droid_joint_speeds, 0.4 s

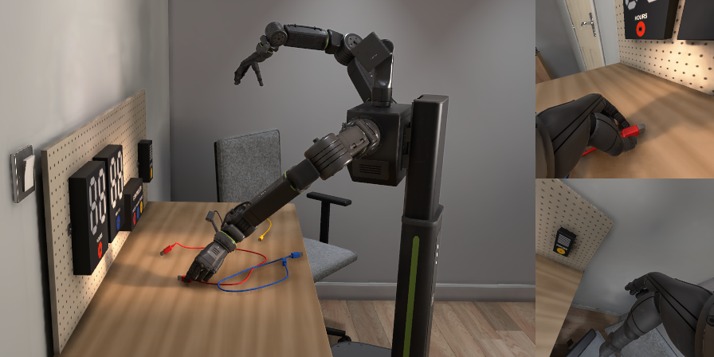R joints 147 20 -124 79 116 -69 47, 562 -95 450, 0 0 -100, 100 0 0, 81, tips 13 -10 103, 18 89 104, 3 90 105, -11 90 102, -24 88 86. L joints 45 97 -87 96 19 -44 162, 386 661 13, 58 8 -81, 13 -99 0, 6, tips 13 -26 104, 13 -53 105, 6 -36 63, -8 -33 55, -18 -33 50. Torso joints 676. Base. Camera -355 1961 654, 36 -90 -24, -92 -38 3

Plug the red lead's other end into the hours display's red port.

[0.00, 0.00, 0.00, 0.00, 0.00, 0.00, 0.00, 0.00, 0.000, 0.000, 0.000, 0.000, 0.000, 0.000, 0.000, 0.000, 0.000, 0.000, 0.000, 0.000, 0.000, 0.000, 0.000, 0.00, 0.00, 0.00, 0.00, 0.00, 0.00, 0.00, 1.00, 0.000, -0.009, 0.000, 0.003, 0.009, 0.000, 0.000, 0.000, 0.000, 0.000, 0.000, 0.000, 0.000, 0.000, 0.000, 0.000, 0.000, 0.000, 0.000]
